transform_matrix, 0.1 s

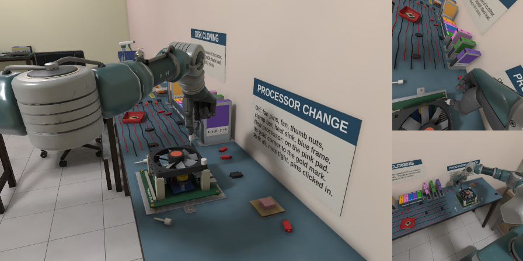R 634 -86 133, -6 -4 -100, 68 73 -7, 13, tips 15 27 124, 15 67 125, 6 44 74, -10 40 66, -21 39 60. Base. Camera 371 -772 429, 34 86 -38, 93 -37 -1
matrix: -0.731 0.680 -0.060 0.634 0.682 0.730 -0.036 -0.086 0.020 -0.067 -0.998 0.133; gripper: 0.013; thumb: 0.015 0.027 0.124; index: 0.015 0.067 0.125; middle: 0.006 0.044 0.074; ring: -0.010 0.040 0.066; little: -0.021 0.039 0.060
base: 0.000 0.000 0.000

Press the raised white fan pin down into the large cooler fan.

matrix: -0.731 0.680 -0.065 0.634 0.682 0.731 -0.026 -0.082 0.030 -0.063 -0.998 0.127
